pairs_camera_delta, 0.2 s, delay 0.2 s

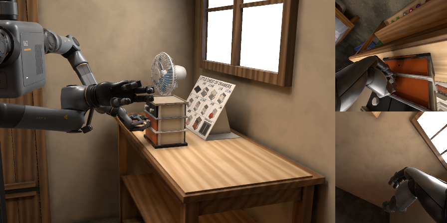R -76 -34 931, 52 6 -85, 83 -25 50, 50, tips 17 14 124, 27 80 125, 6 80 125, -13 40 67. L -98 48 1677, 95 -5 32, -20 -86 46, 10, tips 17 -31 123, 24 -58 124, 6 -58 124, -14 -42 56. Base. Camera 1262, 1 -98 -21

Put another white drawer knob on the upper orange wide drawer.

R: position x=+0 y=+0 z=+0 grip=+1 thumb thumb_x=+0 thumb_y=+0 thumb_z=+0 index index_x=+0 index_y=+0 index_z=+0 middle middle_x=+0 middle_y=+0 middle_z=+0 ring ring_x=+0 ring_y=+0 ring_z=+0 | L: position x=-1 y=-1 z=+1 rotation rx=+34.9 ry=-2.2 rz=+11.5 grip=-10 thumb thumb_x=+0 thumb_y=-12 thumb_z=-4 index index_x=-1 index_y=+7 index_z=-2 middle middle_x=+0 middle_y=+4 middle_z=-1 ring ring_x=+0 ring_y=+0 ring_z=+0 | base forward=+0 left=+0 turn_left=+0.0
